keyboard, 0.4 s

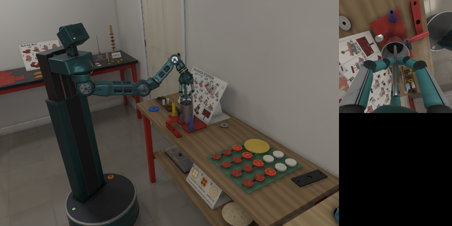R 73 710 1587, 0 100 -4, -92 1 40, 10, tips 0 -12 152, 11 6 153, -13 8 152. Base. Camera 906, -2 46 89, 100 5 0

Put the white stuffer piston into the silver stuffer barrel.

> w1 z35 thumb 0 -20 1 index 16 9 0 middle -18 10 1
